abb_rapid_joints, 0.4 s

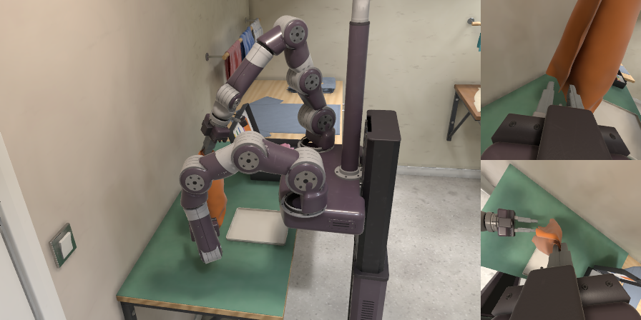R joints -36 19 -13 129 -39 32 22, 414 -19 398, 44 -9 -90, 63 -68 37, 3. L joints 10 67 34 88 -73 -89 -8, 442 43 167, 46 -89 -7, -89 -46 2, 28. Torso joints 889. Base. Camera -45 1204 1040, 24 -85 -47, -97 -24 -6
T_ROB_R: MoveAbsJ [-36.5,18.9,-12.9,129.3,-38.5,32.2,21.7], vmax, fine, tool0;
T_ROB_R: g_MoveTo 3.1;
T_ROB_L: MoveAbsJ [10.4,67.4,34.3,88.1,-72.6,-88.7,-8.3], vmax, fine, tool0;
T_ROB_L: g_MoveTo 28.0;
Set_torso [888.8];
Set_base [0.0,0.0,0.0];

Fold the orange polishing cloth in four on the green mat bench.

T_ROB_R: g_MoveTo 5.9;
T_ROB_L: MoveAbsJ [8.6,67.4,34.1,87.8,-70.6,-88.8,-7.8], vmax, fine, tool0;
